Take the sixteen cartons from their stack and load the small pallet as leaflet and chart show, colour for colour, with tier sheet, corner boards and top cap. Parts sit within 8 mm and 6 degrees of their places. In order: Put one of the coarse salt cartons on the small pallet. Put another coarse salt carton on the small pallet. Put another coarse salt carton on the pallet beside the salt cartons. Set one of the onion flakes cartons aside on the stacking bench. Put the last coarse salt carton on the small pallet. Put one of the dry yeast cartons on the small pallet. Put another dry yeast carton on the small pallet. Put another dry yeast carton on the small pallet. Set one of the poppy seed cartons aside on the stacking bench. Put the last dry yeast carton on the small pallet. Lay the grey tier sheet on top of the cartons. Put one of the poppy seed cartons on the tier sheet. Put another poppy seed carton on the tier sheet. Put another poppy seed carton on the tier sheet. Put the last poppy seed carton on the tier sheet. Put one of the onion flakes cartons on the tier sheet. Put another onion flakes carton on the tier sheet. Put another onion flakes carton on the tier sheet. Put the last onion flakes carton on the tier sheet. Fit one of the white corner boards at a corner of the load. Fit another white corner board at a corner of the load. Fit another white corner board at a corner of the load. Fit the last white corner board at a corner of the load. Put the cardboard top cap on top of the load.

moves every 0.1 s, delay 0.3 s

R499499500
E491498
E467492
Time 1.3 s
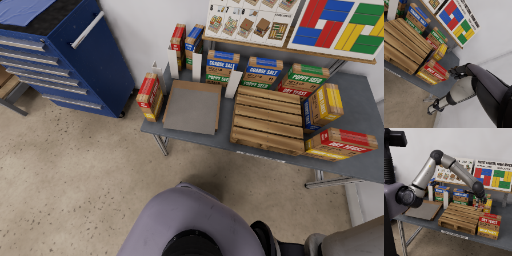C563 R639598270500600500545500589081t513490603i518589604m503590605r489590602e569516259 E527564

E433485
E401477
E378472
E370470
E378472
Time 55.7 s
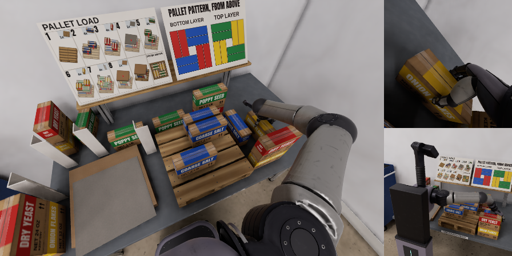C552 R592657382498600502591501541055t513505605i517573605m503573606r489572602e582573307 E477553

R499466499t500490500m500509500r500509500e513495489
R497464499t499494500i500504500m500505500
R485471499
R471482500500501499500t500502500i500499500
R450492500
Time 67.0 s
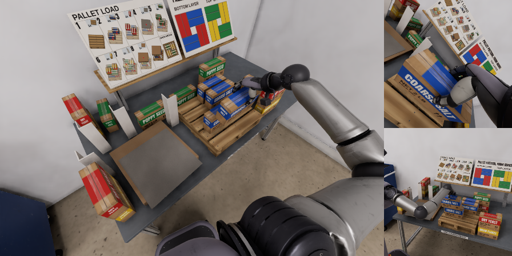C552 R548601369488598514438481576051t513507604i517570605m503571606r489571602e600579280 E477553

R502523501500499503500t501532493i500483497m500491498r500496500
R503540502t502536491i500481497m500490498r500495499
R503549502500499503500t502537491i500480497
R502556501i500481497
R501557500t502536491
R498553500t502534492i499482497m501491498
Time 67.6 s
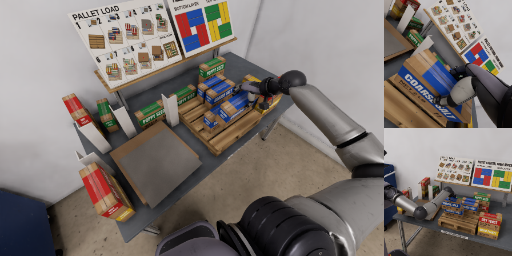C552 R549610370485598514438480576051t513507604i518570605m503571606r489571602e600580279 E477553

R497544502t502532493i499483498
R495532503t501531494i500484498m500492499
R495521504t501530494i500485498r500496500
hold
Rt501529494
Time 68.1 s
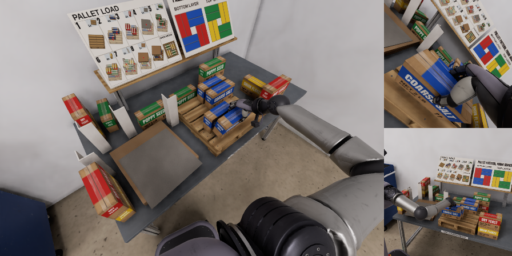C552 R549632371484598513438480576051t513507604i517570605m504571605r489571602e599579282 E477553

hold
Rt501529495
hold
hold
R500499499t500515499i500492500m500496500r500498500
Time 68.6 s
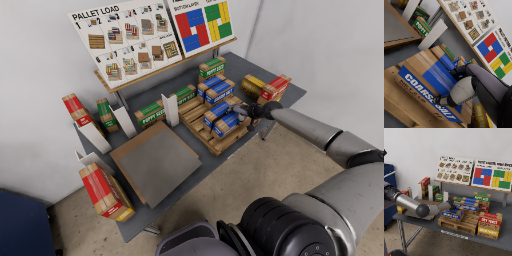C552 R548637372484598513438480576051t513507605i517570605m503571606r489571602e598577284 E477553

R500499498t500501500i500501500m500501500r500501500
R501495497500500501500t500499500i500502500m500502500r500502500
R502489496t500498500i500503500m500503500r500503500
R502477495t500497500i500503500m500503500r500504500
R503466495t500492500i500507500m500507500r500507500
R502453495t500490500i500512500m500512499r500510500
R500446495500499499500t500493500i500509500m500509499r501507500
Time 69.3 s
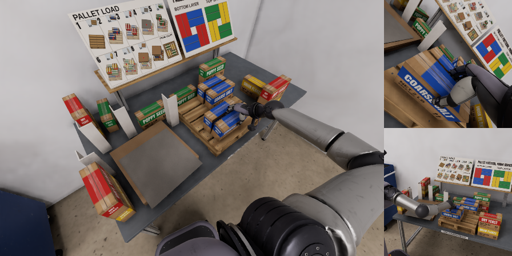C552 R549634372483598514438479576058t513504605i518575606m503575606r489575602e599578283 E477553

R490452491500496499500t500498500i500502500m500503500
R479464485500492498500i500497500m501499500
R463478477500487498500t500501500
R449488469500482497500m500499500
R436495462500477497500
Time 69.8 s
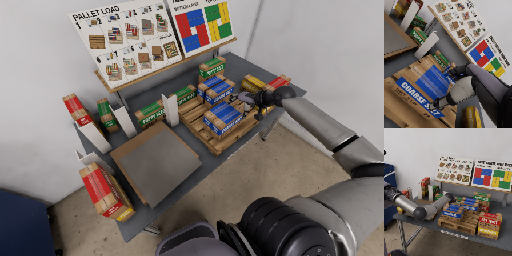C552 R547616369484598513435479573076t513495605i518583606m503584606r490583602e600580280 E477553

R427498456500474496500
R423499453500472496500
R421500451500471496500
R420500450500471496500
R419500450500471496500
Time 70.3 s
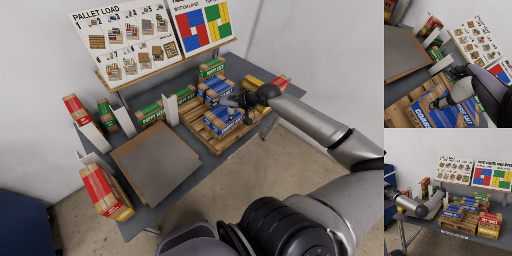C552 R522613354485598509415483551075t513496605i518582605m503583606r490583602e598576285 E477553

R419500450500471496500
R419500450500471496500
R419500450500471497500
R419500450500471497500
R418500450500471497500e422474541
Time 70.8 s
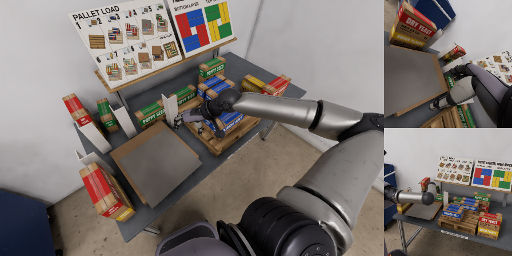C552 R491613335489599504402489513075t513496605i518582605m503583606r490583602e585559302 E477553

R418500450500471497500e415484536
R418499449500471497500e411494529
R418499449500471497500e408502522
R418499449501471497500e407510514
R419499450501472497500
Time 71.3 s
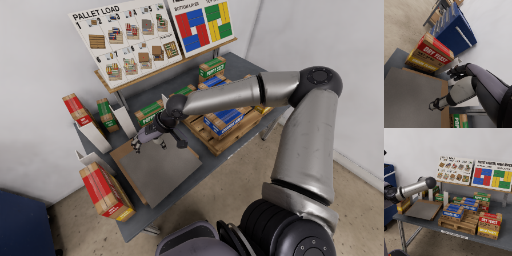C552 R459614315494600501404494473075t513496605i518582605m503583606r490583602e554548318 E477553

R427500455500475497500
R439502461500479498500
R457510472500485499500
R474516482500491500500
R487515491500495500500
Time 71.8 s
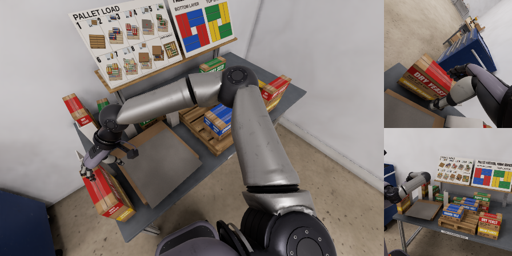C552 R430614297499600500420500440075t513496605i518582605m503583606r490583602e519553321 E477553

hold
hold
hold
R500500499
hold
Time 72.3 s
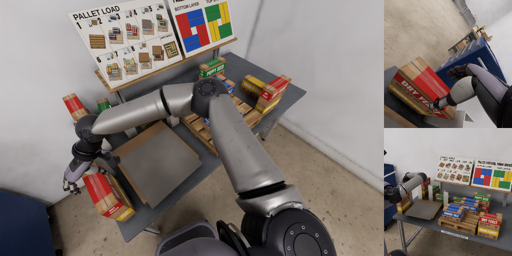C552 R423619292500600500425500433075t513496605i518582605m503583606r490583602e510557319 E477553

hold
hold
R501500500
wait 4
R500510498
R500521497
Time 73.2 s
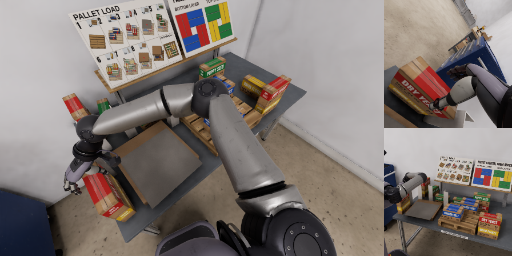C552 R423619293500600500425500433075t513496605i518582605m503583606r490583602e510558319 E477553

R500528497
R500528498e495517501
R500520499
hold
hold
hold
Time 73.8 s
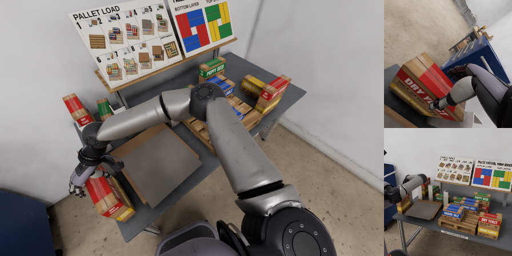C552 R423627292500600500425500433075t513496605i518582605m503583606r490583602e509562319 E477553

hold
R500500500t500504500i500496500m500497500r500496500
R501501501500500499500t500512500i500488500m500489500r500488500
Ri500488500m500489500
Rt500510500i500489500m500488500r500489500
R500500500t500504500i500501500m500495500r500495500
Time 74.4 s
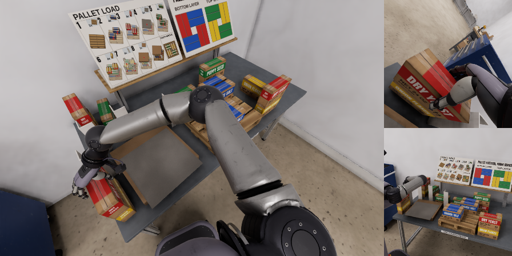C552 R423629292500600500425500433070t513498605i518580605m503581606r490581602e509563319 E477553

Rt500507500i500497500m500499499r500499500
Rt501523497i500489499m500496499r500498500
R500497500t502537491i499479497m500490498r500496499
R500486500t503539489i499477496m501488498r500494499
R500471500t503540488i499475495m501485497
R502449501i500474495r500493500
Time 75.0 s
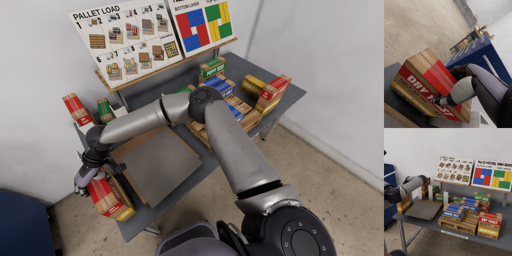C552 R424629292501600500425501433052t513508605i518572605m503573605r490572602e509563319 E477553

R508432505501501500500
R521430515501503499500t501536490i500478496m500488497r500494500e529468502
R535438526501504498500t500531492i500480497m500489498r500495500e540472504
R548456537502506497500t499527494i500483498m500491498r501496500e552482507
R557472545502507497500t498524496i500485499m501492499e558488506
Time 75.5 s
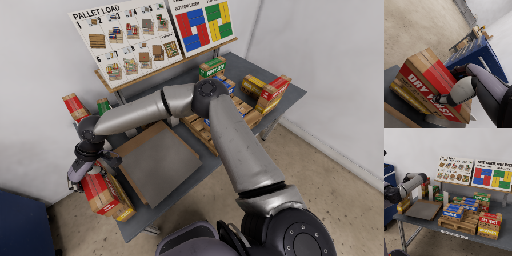C552 R425614294501600501425501434051t515508605i517572605m503572605r489571602e514553319 E477553

R563485549502507496500t498522497i500486499m501493499r501497500
R567493552502508496500t498521497
R569496553503508495500t499523497
R570498554503508495500t501532493i500482497m500490498r500496499
R569498554503508495500t503540489i500478496m500488498r500495499e554508492
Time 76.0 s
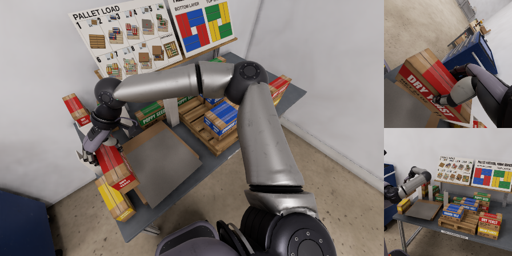C552 R445601310505600503420505441052t513507605i518571605m503572605r490572602e536549321 E477553

R569498554503508495500t503541488i499477496m500487498r500494499
R569498554503508495500t503542487i499476495m500486497
R569497554503508495500
R566497552503508495500t503539489i500477496m501487498
R562497548503508496500t502534492i500480497m501489498r500495500
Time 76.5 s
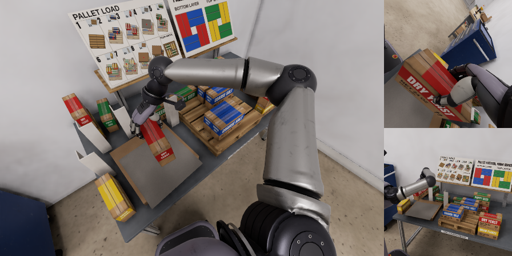C552 R473600332511599505414512450051t512508605i518571605m503571605r490572602e557551318 E477553

R551498540502506496500t501529494i500483497m500490498r500496500e517507494
R539498530502505497500t501525496i499485499m500491499
R523497518t500522497i499487499m500492499r500497500
R511497508t500520497i500488499m500493499
Rt500523497i500486499m500492499
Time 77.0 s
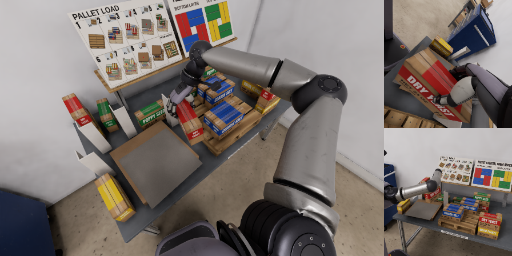C552 R497600352516598507410518460051t513507605i518571605m503571605r490572602e567554314 E477553

Rt501532493i500481497m500489498r500496500
Rt502540488i499476495m501487497r500494500
Rt503541487i499475495m501486497
Rt503542487
Rt502540488i500475495
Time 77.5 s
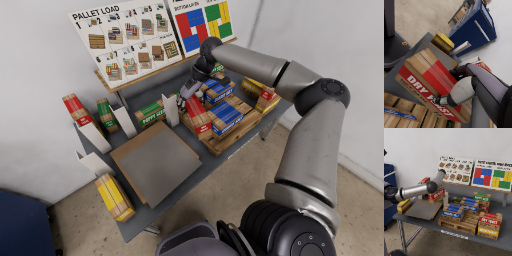C552 R502601356518598507410519462051t513507605i518571605m503571606r490572602e568555314 E477553

R498496497t501537490i500477496m500487498
Rt500531493i500481497m500489498r501496500
Rt499526495i500484498m500491498
Rt499522497i500486499m501492499r501497500
Rt499520497i500487499m501493499
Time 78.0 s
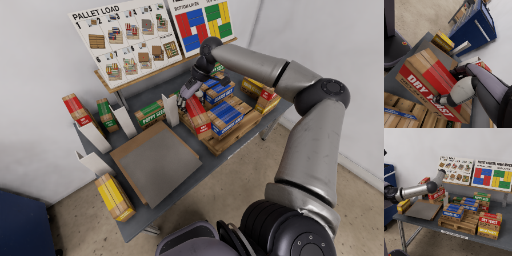C552 R502601356518598507410519462051t514508605i517571605m503571606r489571602e568554314 E477553

Ri500488499r500498500
Rt500526496i500485499m500491499r500497500
Rt501537490i500478496m500488497r500495499 B501497502
Rt502541488i500475495m500486497 B504490506
Rt502542487r500494499 B508479512
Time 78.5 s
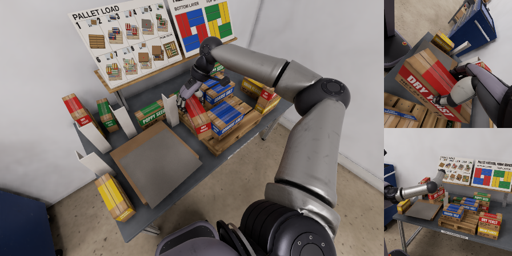C552 R501600355518598507410519462052t513507605i517571605m503571606r490572603e568554314 E477553

B513467519
Rt502539489i499476496 B517457525
Rt501535491i499479496m501488498r500495500 B520450529
Rt500530493i499482497m501490498r500496500 B522445532
Rt500526495i500484498m500491498 B524441535
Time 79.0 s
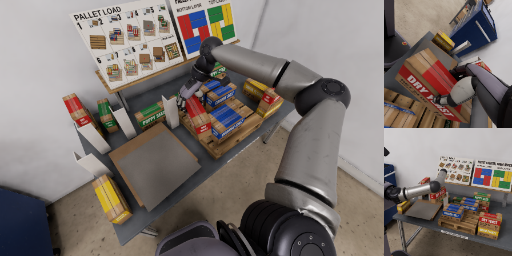C552 R502600356518598508410519462051t513508605i518571605m503571605r490571602e570555318 E477553

Rt499523497i500486499m500492499r500497500 B525439536
Rt499522497i500487499 B525440535
Rm500493499 B523444533
Rt501526495i500485498m500491498 B521449531
Rt502537491i499479497m501488498r501495500 B518456526
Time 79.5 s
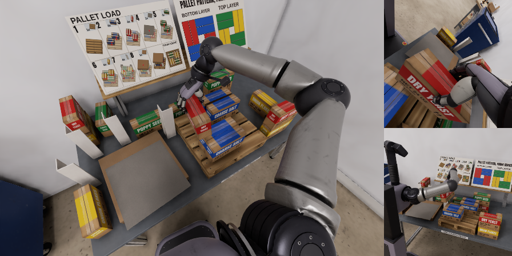C552 R502601356518598507410519462052t513507605i518571605m503571606r490572602e569554317 E477553

Rt503541488i499476495m501486497r501494499 B514465521
Rt503542487i499475495 B510476514
B505487508
Rt503540488i500476495r500494500
Rt502535491i500479497m500488498r500495500
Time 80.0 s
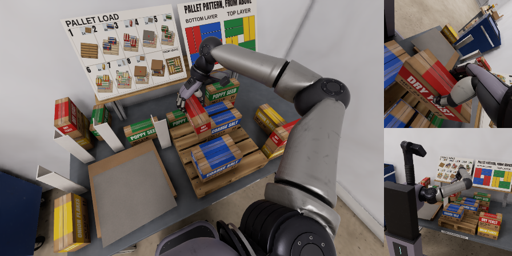C552 R501601355517598507410519462051t512508605i517571605m503571605r490571602e568554314 E477553

Rt502530493i500482497m500489498r500496500
Rt501526495i500484498m500491498
Rt500523497i500486499m500492499r500497500
Rt500521497i500487499
Rm500493499
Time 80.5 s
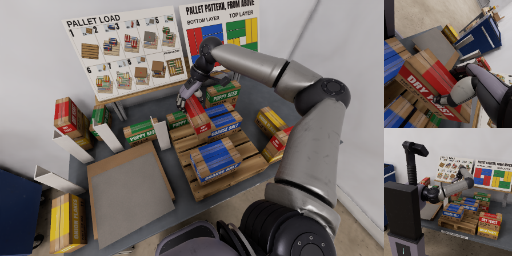C552 R501600356518598508410519462051t513507605i518571605m503571606r490572602e568554314 E477553

Rt500525496i500485498m500492498
Rt502535492i499479497m501488498r500495500
Rt502541488i499476495m501486497
Rt503542487i499475495r500494499
Ri500475495
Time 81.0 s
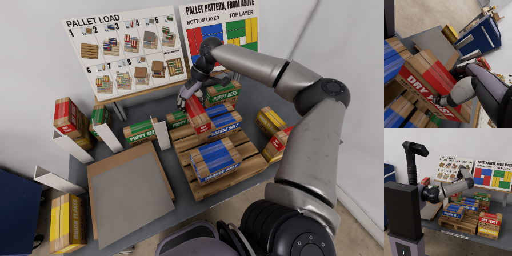C552 R501601355518598507410519462051t513507605i517571605m503571605r490571602e568554314 E477553

Rt502540488i500476495
R499499498t501536491i500478497m500488498
R500510499499499499500t500531493i500481497m500489498r501496500
R501525499498499498500t500526495i500484498m500491498
R501542500498499497500t499523497i500486499m500492499r500497500
R501553500498499498500t499521497i500487499m500493499r500497500
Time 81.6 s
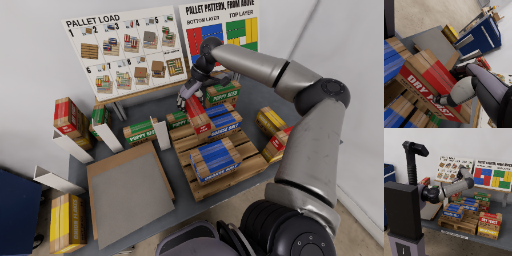C552 R501601356518598507410519462051t513508605i517571605m503571605r490571602e568555314 E477553

R501559499t499521497
R501560498t500526496i500485498m501491499
R503554497t502537491i499478496m501488498r500495500e499522504
R506544496t503541488i499476495m501486497r500494500
R508531496t503542487i499475495m500486497
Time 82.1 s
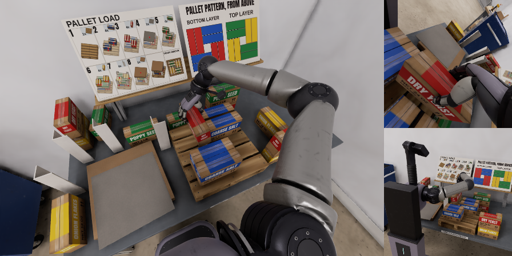C552 R502620356520598505411520460052t512507605i518571605m503571606r490572602e566561317 E477553

R508519496i500475495
R505509496t503540488i500476495
Rt502536490i500478496m501488497
Rt501531493i500481497m501489498r501496500
Rt500526495i500484498m500491498
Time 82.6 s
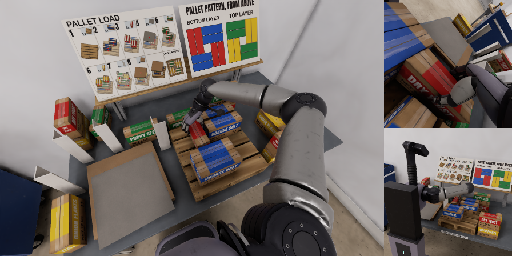C552 R505636355520598505411520460051t513508605i517571605m503571606r489571602e567567317 E477553

Rt500523497i500486499m500492499r500497500
Rt500521497i500487499m500493499
R500499499t500511500i500493500m500496500r500499500
R500500500t500501500i500499500m501500500r501500500
R499497500t500499500i500502500m500502500r500502500
R498492499t500499500i500503500m500503500r500503500
R496482499t500498500i500504500m500504500r500505500
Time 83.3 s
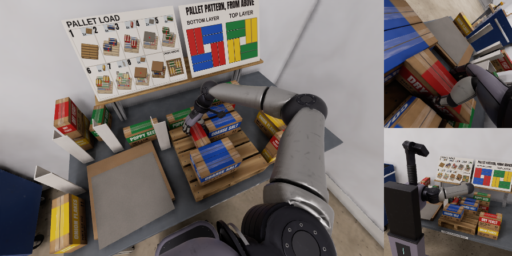C552 R505637355519598505411520460053t513505605i517571605m503571606r490571602e567567317 E477553

R495470497t500492499i500507500m500507500r500508500
R496462497500500499500t500488499i500511500m500511500r500511500
R497457497i500507500m500507500r500507500
R504462497500503500500t500498500i500502500r500502499
R514472497501507501500t500503501
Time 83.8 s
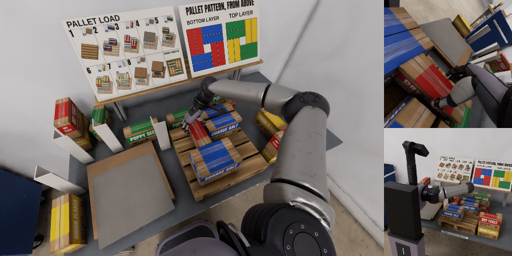C552 R504630355520598505411520460071t513497604i518580606m503580606r490581603e568564317 E477553

R530484497501513502500
R547492496501520502500
R563496495502527503500
R575498493503533504500
R582499492503536504500
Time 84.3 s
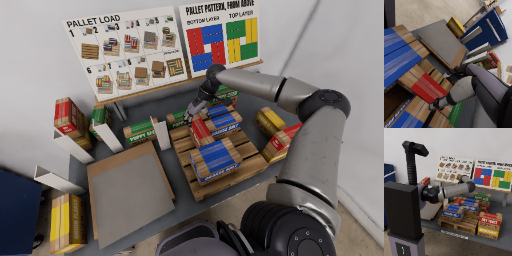C552 R512619354519598504406519471075t513495605i518582606m503583606r490583602e576561311 E477553

R585499492503537505500
R586500492502538505500
R586500492502538505500e529539433
R587500492502538504500e520533438
R588499492503538504500
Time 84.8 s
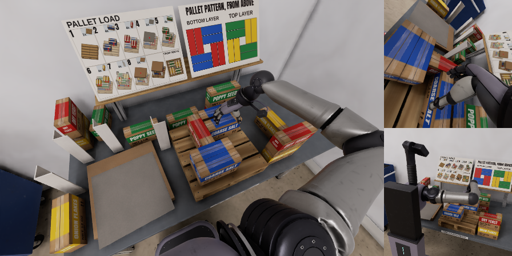C552 R544619352513599500403513519075t513495605i518582606m503583606r490583602e597573287 E477553

R588499492503538503500
R588499492503538504500
R586499492502537504500
R583499493502536504500
R572499493502531503500
